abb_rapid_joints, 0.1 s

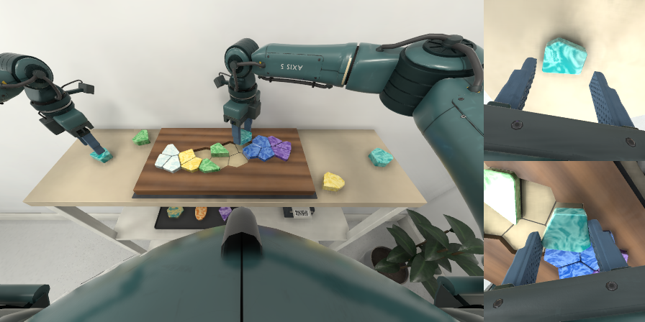R joints 96 9 -99 74 -82 84 4, 509 -2 69, 0 0 -100, 86 -51 0, 51. L joints 90 68 -91 86 -90 89 -15, 475 436 57, 0 0 -100, -54 -84 0, 60. Torso joints 350. Base. Head 0 50. Camera 106 0 423, 64 0 -77, 0 -100 0
T_ROB_R: MoveAbsJ [96.3,9.4,-99.1,73.6,-81.6,84.1,3.9], vmax, fine, tool0;
T_ROB_R: g_MoveTo 51.3;
T_ROB_L: MoveAbsJ [89.6,68.3,-91.2,86.3,-90.1,88.6,-14.8], vmax, fine, tool0;
T_ROB_L: g_MoveTo 60.1;
Set_torso [349.5];
Set_base [0.0,0.0,0.0];
Set_head [0.0,50.0];

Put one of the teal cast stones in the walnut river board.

T_ROB_R: MoveAbsJ [95.8,9.9,-99.6,75.0,-82.5,83.1,5.3], vmax, fine, tool0;
T_ROB_R: g_MoveTo 41.7;
T_ROB_L: MoveAbsJ [88.7,68.2,-91.4,86.2,-90.4,87.5,-14.8], vmax, fine, tool0;
